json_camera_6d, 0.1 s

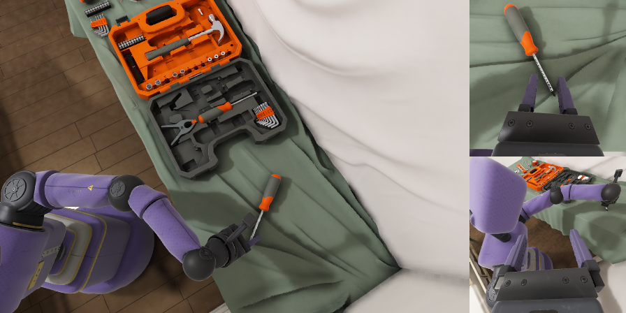R -362 315 386, 26 -75 61, 95 29 -5, 68. L 40 183 689, 61 -13 78, 55 78 -30, 30. Camera 772, 3 -27 -96
{"right": {"position": [-0.362, 0.315, 0.386], "rotation": [0.142, -0.594, -0.792, 0.954, 0.295, -0.050], "gripper": 0.068}, "left": {"position": [0.040, 0.183, 0.689], "rotation": [0.575, -0.607, -0.548, 0.546, 0.784, -0.296], "gripper": 0.030}}

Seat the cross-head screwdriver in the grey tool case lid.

{"right": {"position": [-0.362, 0.315, 0.386], "rotation": [0.141, -0.594, -0.792, 0.954, 0.295, -0.051], "gripper": 0.068}, "left": {"position": [0.041, 0.184, 0.694], "rotation": [0.573, -0.609, -0.548, 0.549, 0.782, -0.295], "gripper": 0.030}}
